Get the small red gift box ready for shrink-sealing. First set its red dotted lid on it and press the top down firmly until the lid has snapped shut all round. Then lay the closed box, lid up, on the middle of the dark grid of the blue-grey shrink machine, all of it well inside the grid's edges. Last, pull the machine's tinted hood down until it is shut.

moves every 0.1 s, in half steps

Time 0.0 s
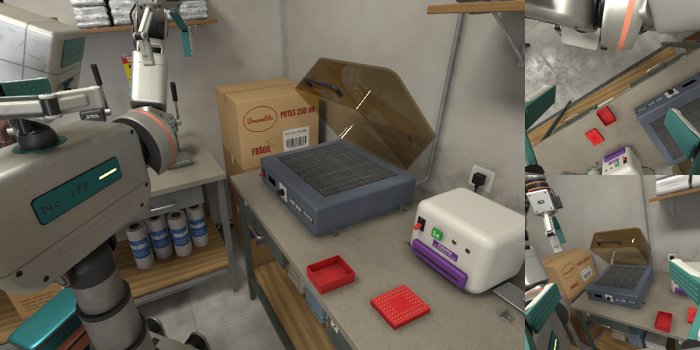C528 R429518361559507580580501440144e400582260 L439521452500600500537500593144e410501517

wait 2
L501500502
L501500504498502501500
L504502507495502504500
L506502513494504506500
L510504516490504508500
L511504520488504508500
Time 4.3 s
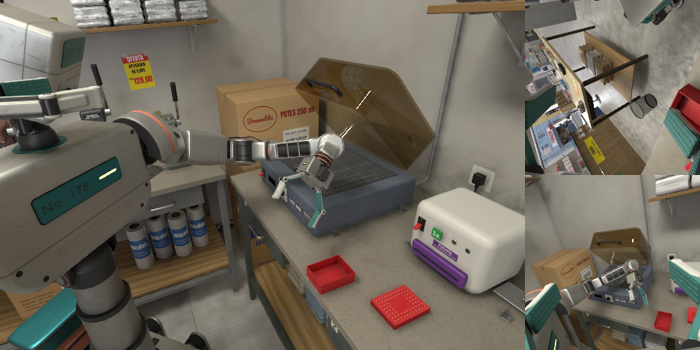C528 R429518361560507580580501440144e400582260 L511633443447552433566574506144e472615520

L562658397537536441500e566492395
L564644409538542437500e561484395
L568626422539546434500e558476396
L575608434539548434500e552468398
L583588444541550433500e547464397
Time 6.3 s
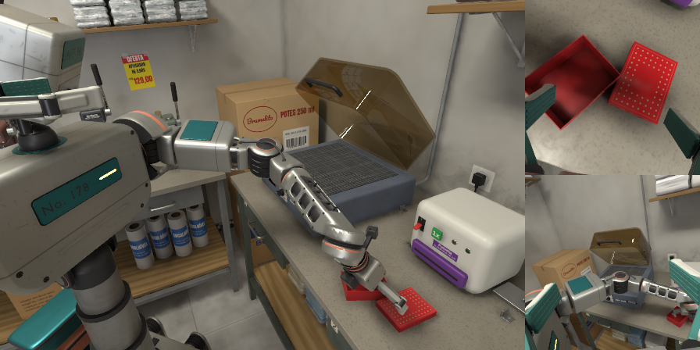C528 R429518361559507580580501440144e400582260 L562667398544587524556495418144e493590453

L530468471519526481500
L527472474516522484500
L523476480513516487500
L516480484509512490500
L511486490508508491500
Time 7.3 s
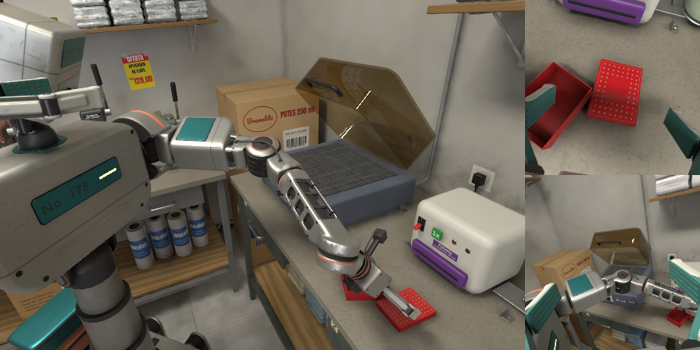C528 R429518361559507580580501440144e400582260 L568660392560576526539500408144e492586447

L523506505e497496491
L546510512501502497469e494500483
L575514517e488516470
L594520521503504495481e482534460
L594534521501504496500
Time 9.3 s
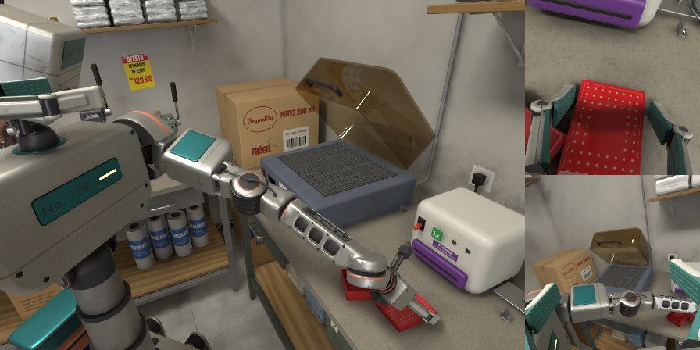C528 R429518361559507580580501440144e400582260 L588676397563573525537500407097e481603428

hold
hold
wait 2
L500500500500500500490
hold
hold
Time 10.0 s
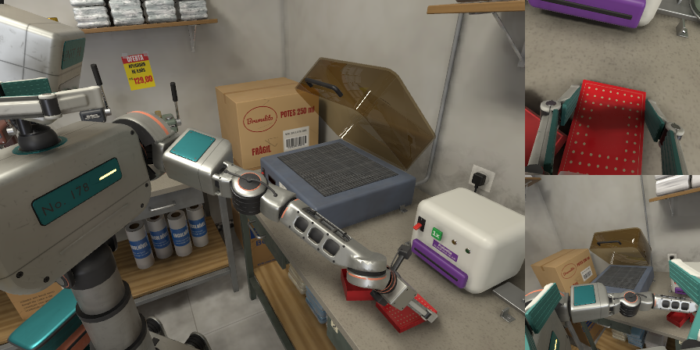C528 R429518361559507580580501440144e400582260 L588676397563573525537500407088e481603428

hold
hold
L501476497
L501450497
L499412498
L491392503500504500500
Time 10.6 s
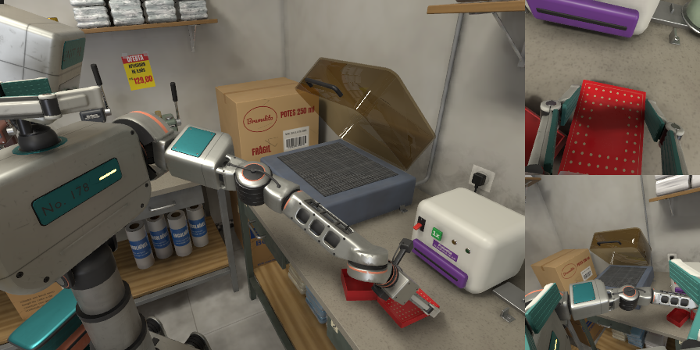C528 R429518361559507580580501440144e400582260 L588669396564573525536500407088e485599432

L475408513500510500500
L458440525501516502500
L442472534501520502500
L433490540501522502500
L419500549499528503500
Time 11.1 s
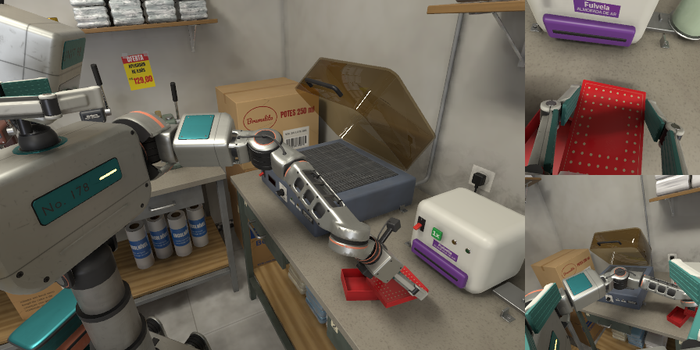C528 R429518361559507580580501440144e400582260 L580658400567572518526500403088e494584454

L403506556499534503500
L391514565499538503500
L385522566501538502500
L395528559501534504500
L414532546501526504500
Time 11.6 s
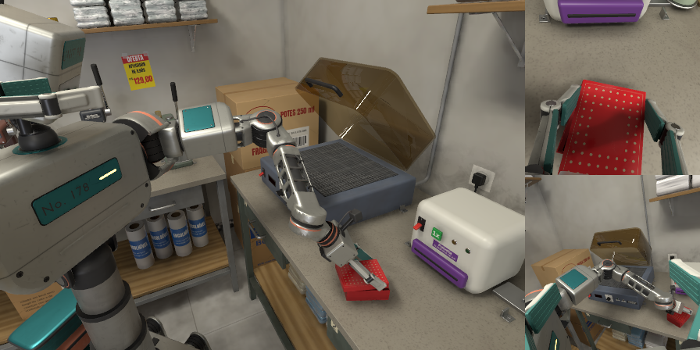C528 R429518361559507580580501441144e400582260 L560661412569573502503500400088e495578482

L441526531
L466518518501510502500
L484510508
hold
hold
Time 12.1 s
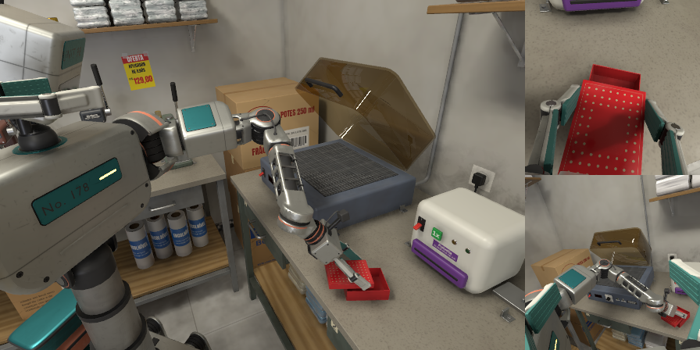C528 R429518361559507580580501440144e400582260 L554664415568573498497500400088e493579490

hold
L502500499
L513500495501500497500
L527502491505500496500
L539502489508500493500
L547504490512500492500
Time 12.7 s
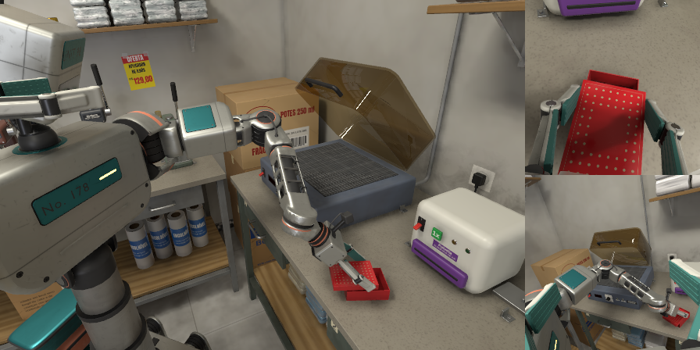C528 R429518361559507580580501440144e400582260 L558665413569572500497503400088e494580487

L549506494
L544508498
L537506504
L530504509
L520504510
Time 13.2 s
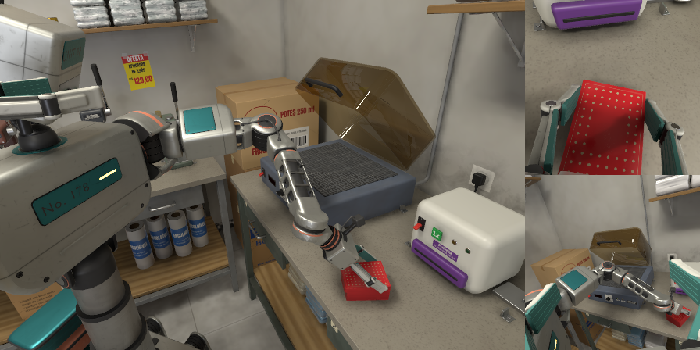C528 R429518361559507580580501440144e400582260 L566666414571571503497506400088e494582483

L511504509498500501500
L506510506494500502500
L505514503489500506500
L503518503490500508500
L503518501492500507500
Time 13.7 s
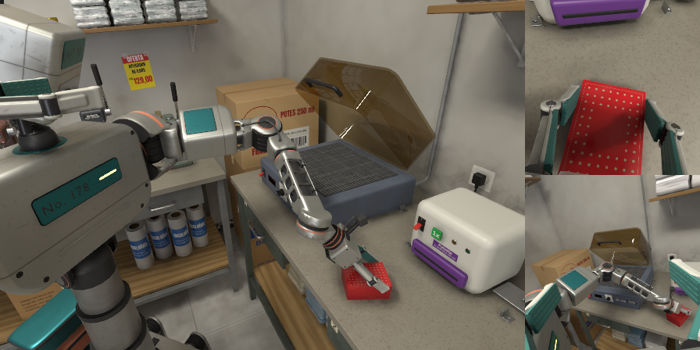C528 R429518361559507580580501440144e400582260 L567668415569572500497502400088e494583485

L501516502
L500512500
L500508500498500501500
hold
hold
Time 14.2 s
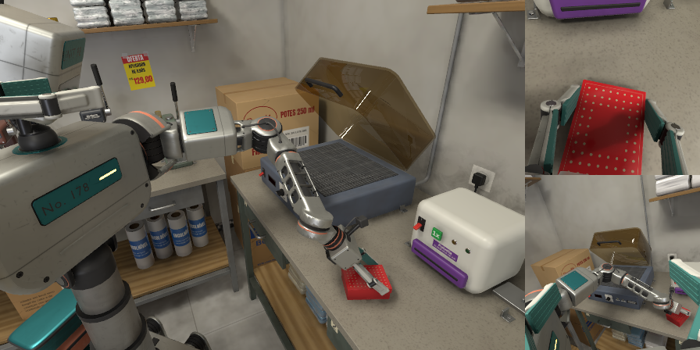C528 R429518361559507580580501440144e400582260 L567670415568573498497500400088e494585486

hold
L500500500500500500517
hold
hold
hold
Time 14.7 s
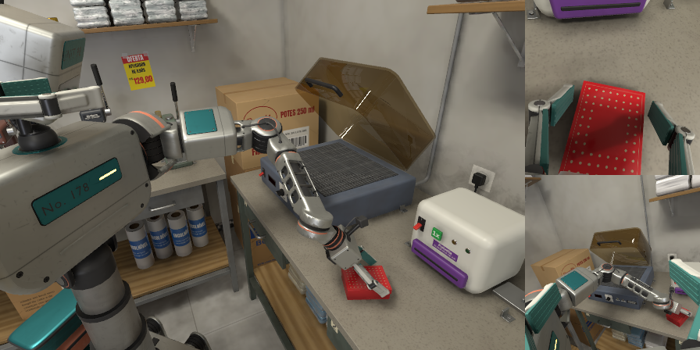C528 R429518361559507580580501440144e400582260 L567670415568573498497500400106e494585486

L498498501
L489484499e499482503
L477468501
L458460500
L443462500
L452476502
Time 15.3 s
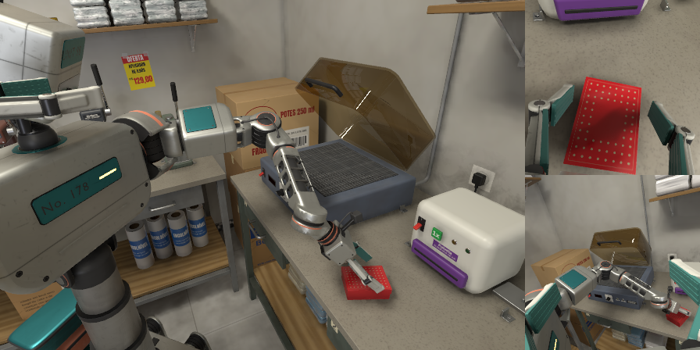C528 R429518361559507580580501440144e400582260 L562665415568573498497500400106e493581488

L471486501
hold
L496498499500500500460
L498500501500500500460
L498500501500500500460
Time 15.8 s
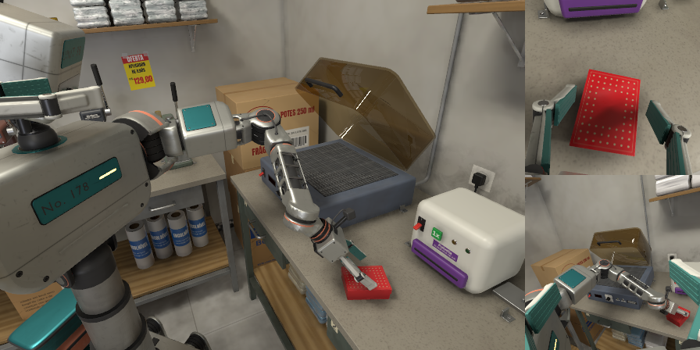C528 R429518361559507580580501440144e400582260 L558663415568573498497500400090e493579490

L500500500500500500460
L500500500500500500460
L500500500500500500460
L500500500500500500465
hold
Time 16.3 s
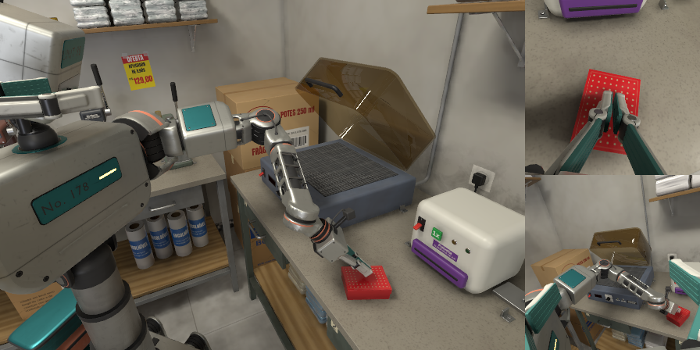C528 R429518361559507580580501440144e400582260 L558663415568573498497500400000e493579490

L500502500
L500510500
L500520500
L500530500
L500536500
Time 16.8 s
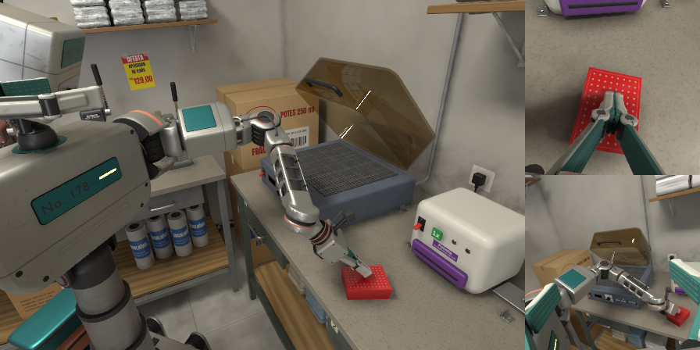C528 R429518361559507580580501440144e400582260 L558665415568573498497500400000e493581489

L500534500
L499530498
L500530500
hold
hold
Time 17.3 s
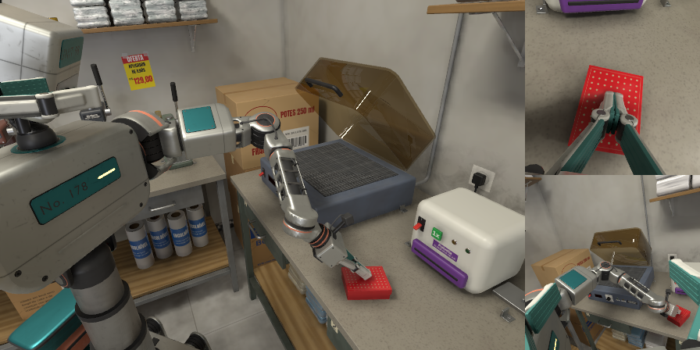C528 R428518361559507580580501440144e400582260 L558667415569572498498500400000e493583489

hold
L500510500
L500492500e500482500
L500484500e499480504
L500480500501500504540
L500478500500500500540
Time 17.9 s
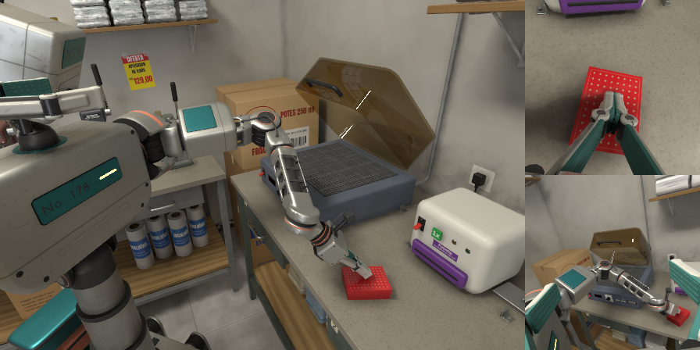C528 R429518361559507580580501440144e400582260 L559665415568573498497500400003e493581489

L502484499500500500540
L502492499500500500540
L504496499500500500540
L500498500500500500540
L500498500500500500540
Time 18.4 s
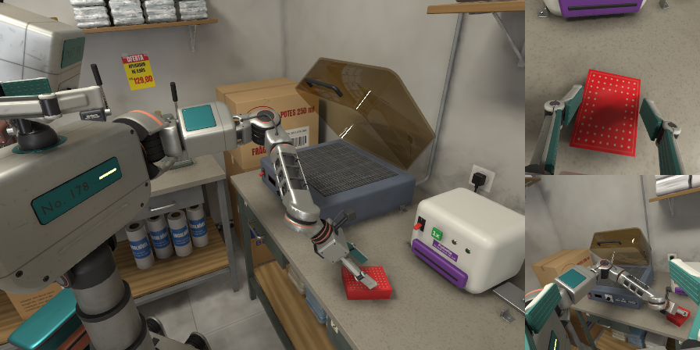C528 R429518361559507580580501440144e400582260 L559664415568573498497500400087e493580489

L500500500500500500539
hold
hold
hold
L500520500
L500540500
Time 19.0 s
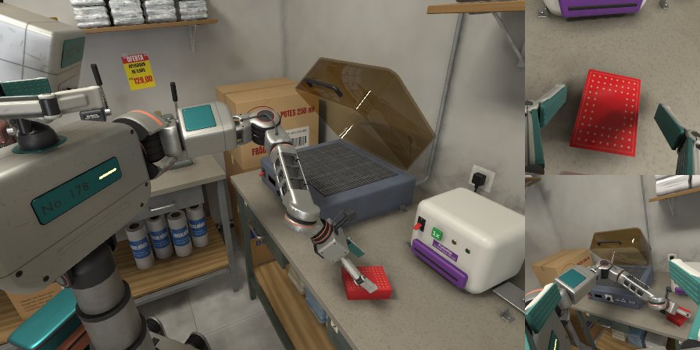C528 R429518361559507580580501440144e400582260 L559664415568573498497500400122e493580489

L500556500
L499556498
L500540500
hold
hold
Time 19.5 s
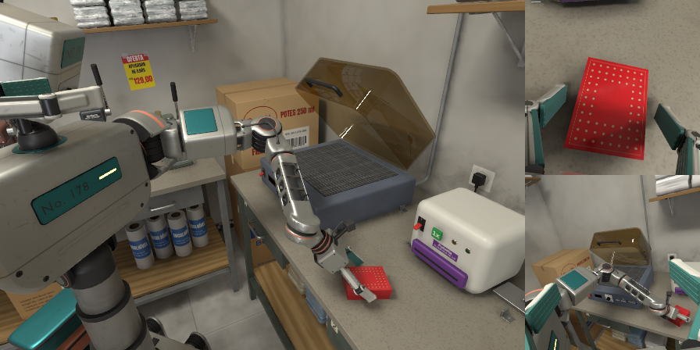C528 R429518361559507580580501440144e400582260 L559672415568573498497500400122e493585487

L498504501500500500460
L500502500500498500460
L500500500500498500460
L500500500500500500472
hold
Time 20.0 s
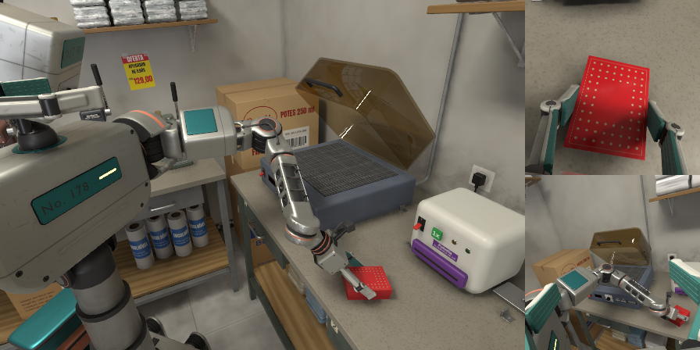C528 R429518361559507580580501440144e400582260 L559673415568573499498500400089e494586487

hold
hold
L500500500500500500490
hold
hold
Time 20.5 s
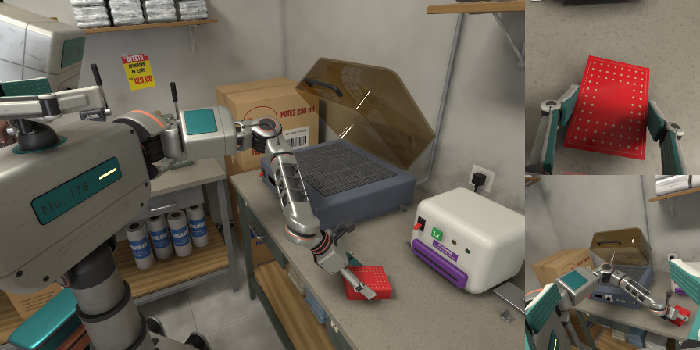C528 R429518361559507580580501440144e400582260 L559673415568573498497500400088e493586487

L500476500
L500450500
L500410500500496500500e499442511
L500382500500494500500e498426511
L500360500500490500500e497414503
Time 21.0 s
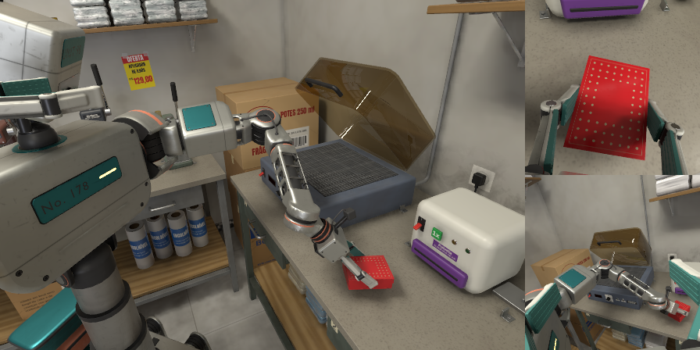C528 R429518361559507580580501440144e400582260 L559660415568573499499500400088e493579489

L498350501500488500500
L498346511500486500500
L496350527501484502500
L492378562501484502500
L487412599501484502500
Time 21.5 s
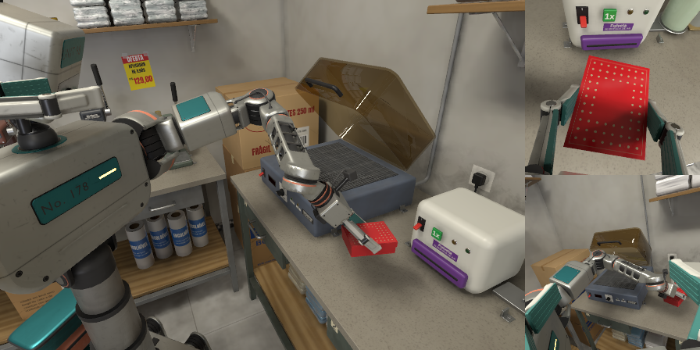C528 R429518360559507580580501440144e400582260 L558633420568573505508500400088e491564493

L483450630502484499500e459472605
L481478650502484499500e453486615
L479494657502486499500e446500620
L478500658500486500500e438510622
L478504660501486502500e431516621
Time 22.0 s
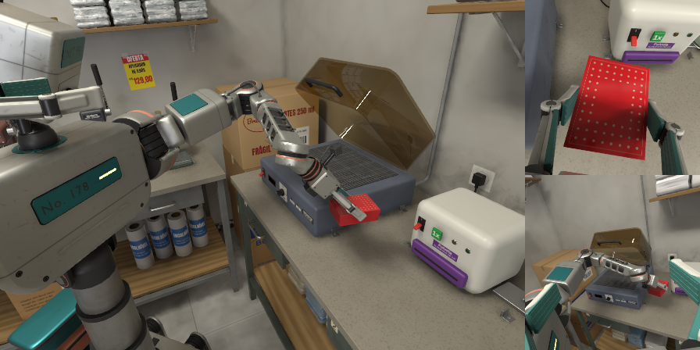C528 R429518360559507580580501440144e400582260 L554629447567573511517500401088e482561514

L478504660501486502500
L478504660501486502500
L478504660500486500500
L478504658500486500500
L478504660502486499500
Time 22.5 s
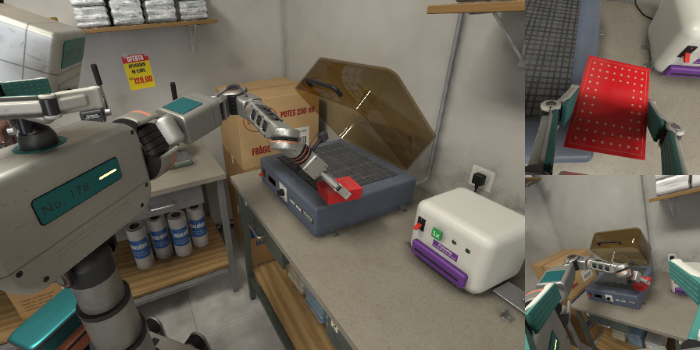C528 R429518361559507580580501440144e400582260 L550630477566574517525499403088e466568536

L478504660502486499500
L481506661502486499500
L484506659500488500500
L491508659500488500500
L502508660500488500500
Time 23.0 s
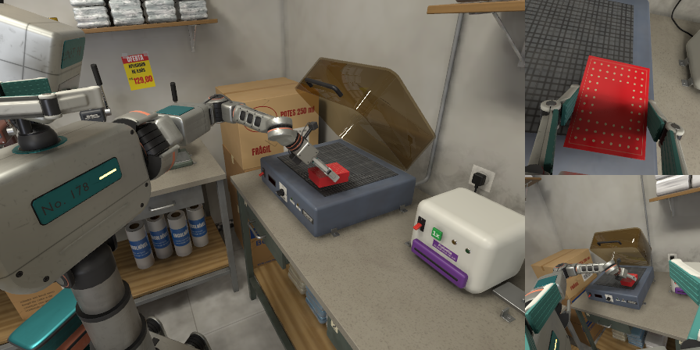C528 R429518361559507580580501440144e400582260 L547631507564574522533500406088e447579551

L514508660502490499500
L526512658502490499500
L536512655502492499500
L541514646
L543512633500494500500
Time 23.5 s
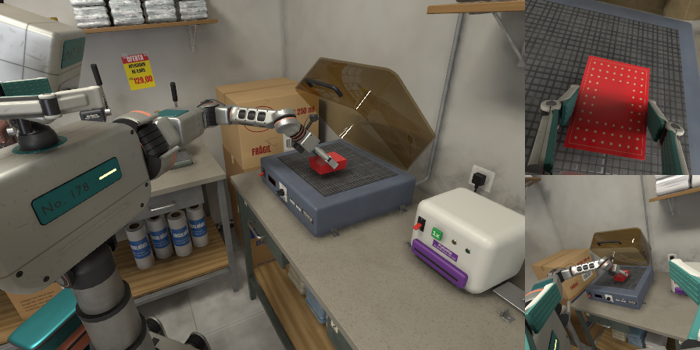C528 R429518361559507580580501440144e400582260 L553633536562574525538500407088e436585556

L535510610
L529506585
L518504553
L510502528502498499500
hold
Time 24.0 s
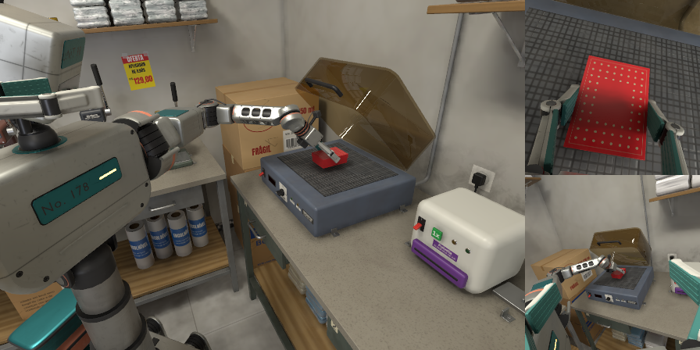C528 R429518361559507580580501440144e400582260 L557635550562574527539500408088e436585556

hold
hold
hold
L501512502
L501524504
L502532506
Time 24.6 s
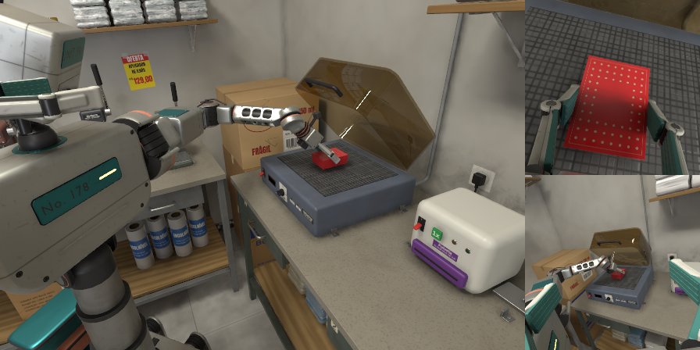C528 R429518361559507580580501440144e400582260 L557637550562574527540501408088e436585556

L501530504499500498527
L499522503
hold
hold
L500502500
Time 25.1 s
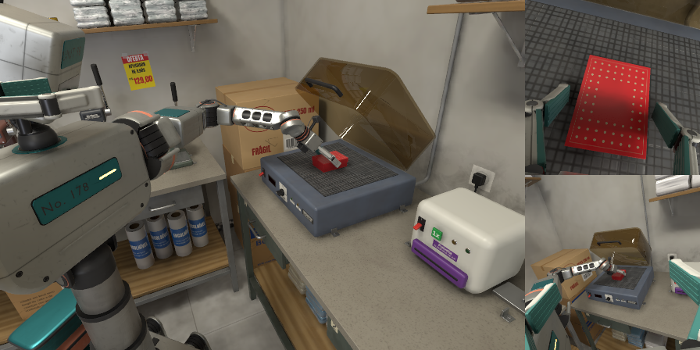C528 R429518361559507580580501440144e400582260 L557640551562573527540500408116e436585556

hold
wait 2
L485484494e486516503
L470466487500502500497e473518509
L446440478504506501500e452526514
L427424472509512501493e440526516
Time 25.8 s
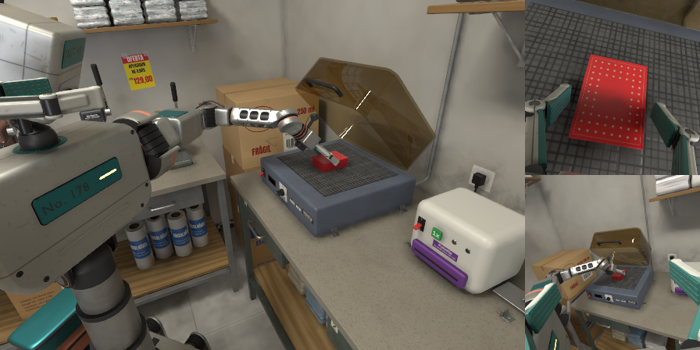C528 R429518361559507580580501440144e400582260 L554636549563573527539500408113e432587557

L416416469516522503500e431532515
L413416468522530503494
L414420470527538504500
L414422470531540504495
L414422472531542504500
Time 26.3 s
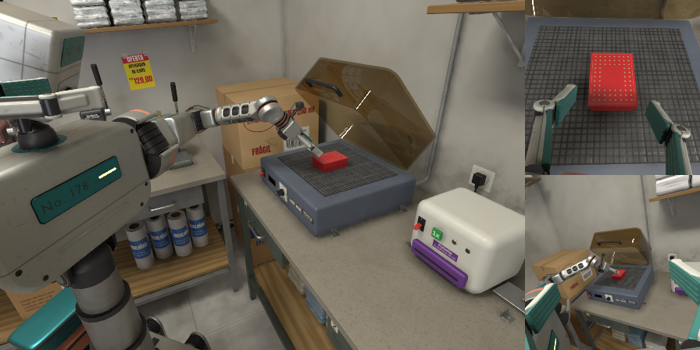C528 R429518361559507580580501440144e400582260 L538621544567571524521513403097e419593560

L416422471534542505495
L423418473532542506500e445508506
L431414477532542506495
L446410483531542504500
L456406488531542504495
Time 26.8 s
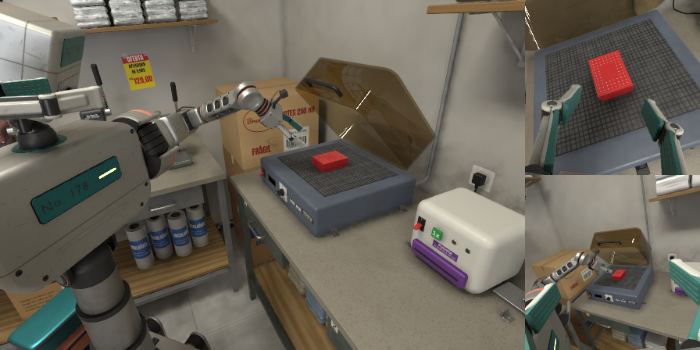C528 R429518361559507580580501440144e400582260 L525607539570568521497532405087e409593561

L472398493531542504500
L485392499531542504496e514474504
L499388503531542504500e530470502
L509384508531544504495e544466500
L516380509531544504500e554462498
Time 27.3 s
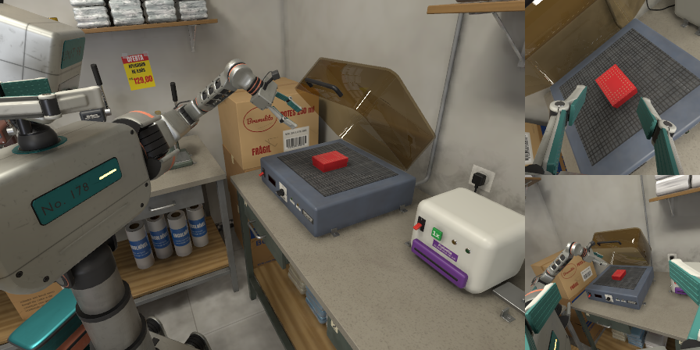C528 R429518361559507580580501440144e400582260 L521587538573567514471549418074e411589561

L519378513533542504495
L521378512533542504500
L522380514532542502496
L526386514530542502500
L530398515530542502497
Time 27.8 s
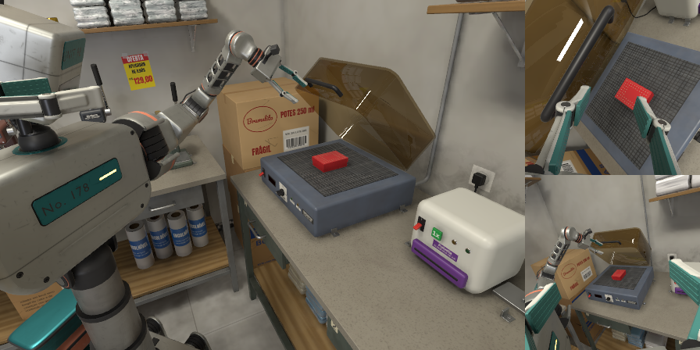C528 R429518361559507580580501440144e400582260 L525562541574567506448564443064e423580560

L540420518528540503500
L546444518528536503500
L546466518524530502500
L539480516519522500500
L525488511
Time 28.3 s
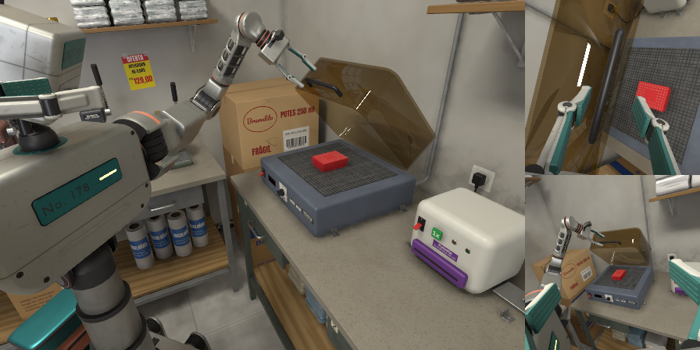C528 R429518361559507580580501440144e400582260 L533551544574568500436570468061e436575556

L513494506506506500500
hold
L503498501
hold
hold
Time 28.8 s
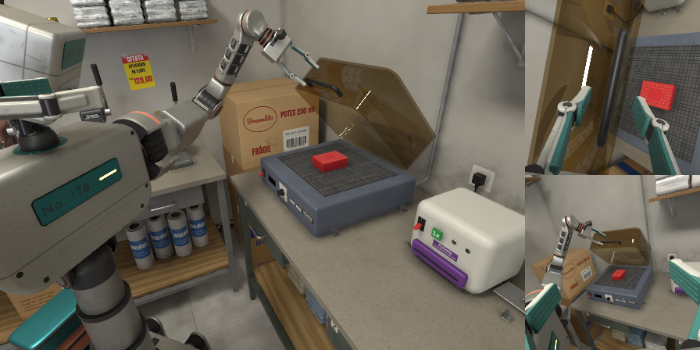C528 R429518361559507580580501440144e400582260 L534550545573568500435571472061e438575555

L513510500500500500493
L525522500500500500486
L540536499
L547540501499500498483
L545538502
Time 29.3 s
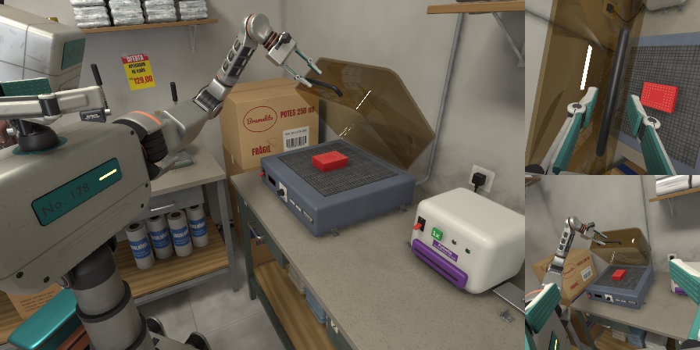C528 R429518361559507580580501440144e400582260 L539554545573568500435570472044e438575555

L538532500
L525522500
hold
hold
L501502502500500500466
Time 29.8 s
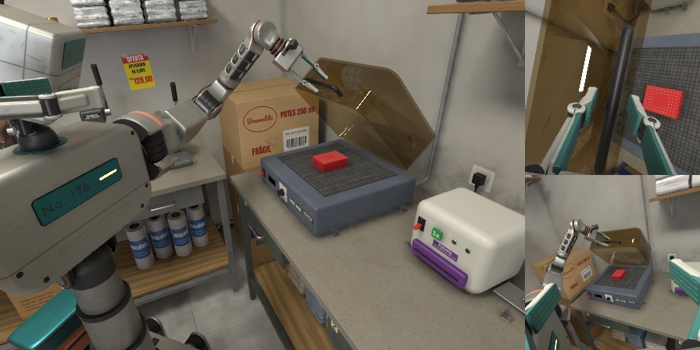C528 R429518361559507580580501440144e400582260 L544559545574567500435571472044e438575555

L500500500
hold
hold
L500498500500500500493
hold
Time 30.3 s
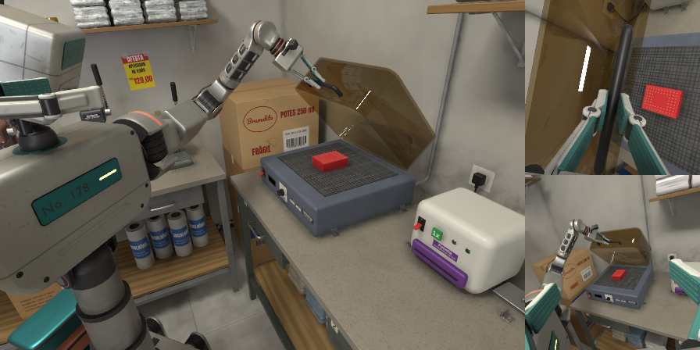C528 R429518361559507580580501440144e400582260 L544559545574568500435571472015e438575555

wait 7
L482514491
L461534484
L433564472499500503500e412518532
Re502500499 L414588464e395528532
L406606460496500508500
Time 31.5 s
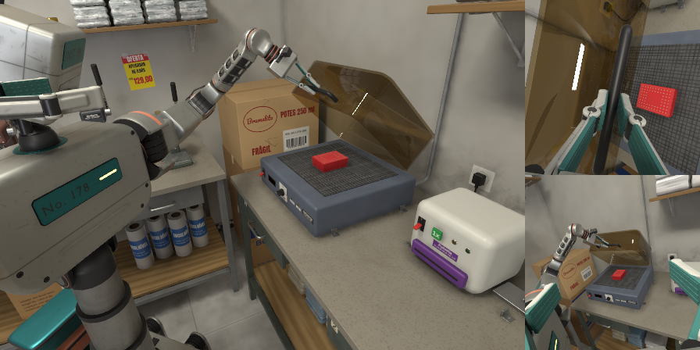C528 R429518361559507580580501440144e400582260 L537565543575566501436572472015e427577559

L406616458495502510500
L408626459
L415632461495502510500e397544508
L421636466495500510500
L428638468496500512500
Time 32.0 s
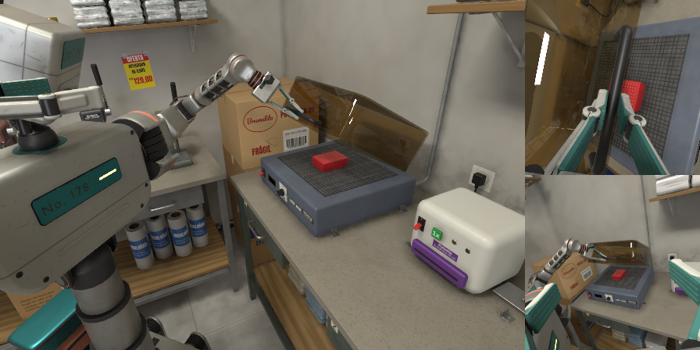C528 R429518361559507580580501440144e400582260 L521586536574567500435571471015e406585562

L433642470e411540492
L440644474e416542488
L447648476497500510500e421544487
L452648478e431542483
L462640481497502510500e446532484
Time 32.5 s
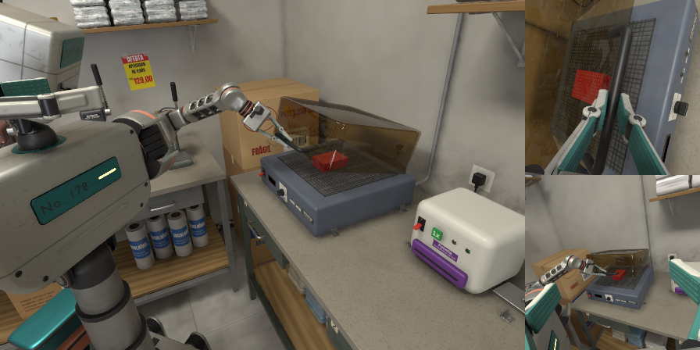C528 R429518361559507580580501440144e400582260 L511612531572570499433568471015e389594560

L470630485497502510500e453530486
L477610489e471520489
L484590491e480516492
L487570494498500507500e490508495
L492554494e495506497
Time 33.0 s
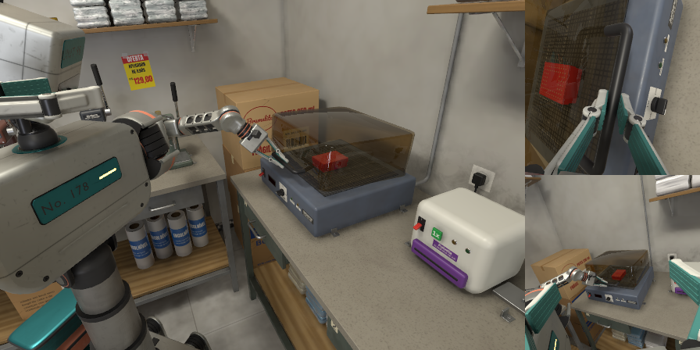C528 R429518361559507580580501440144e400582260 L507631529570571498432567470015e382599557

L492540496e499502498
L494530496e499504498
L495524497
L495522497
L497520497
